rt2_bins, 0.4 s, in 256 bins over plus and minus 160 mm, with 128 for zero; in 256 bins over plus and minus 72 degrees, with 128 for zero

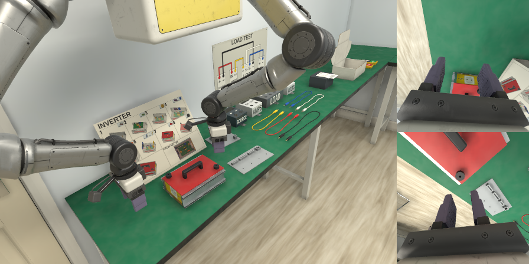R -6 -97 162, 0 0 -100, 79 -61 0, 29. L 8 252 159, 0 -1 -100, 100 -6 0, 60. Base. Camera -550 444 694, 66 -55 -52, -68 -72 -10

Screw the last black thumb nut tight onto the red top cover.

0 112 92 153 128 128 128 129 128 128 128 128 128 128 93 128 128 128
